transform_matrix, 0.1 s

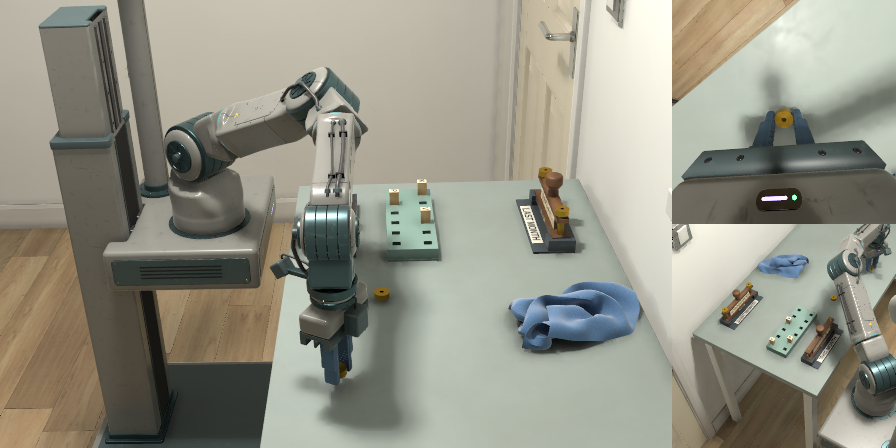R 341 -574 811, 1 2 -100, 47 88 2, 25. Camera 405 -1619 1594, -5 88 -47, 100 3 -4
matrix: -0.883 0.470 0.015 0.341 0.470 0.882 0.020 -0.574 -0.004 0.025 -1.000 0.811; gripper: 0.025

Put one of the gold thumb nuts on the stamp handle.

matrix: -0.945 0.326 0.012 0.340 0.327 0.945 0.022 -0.541 -0.004 0.025 -1.000 0.825; gripper: 0.000
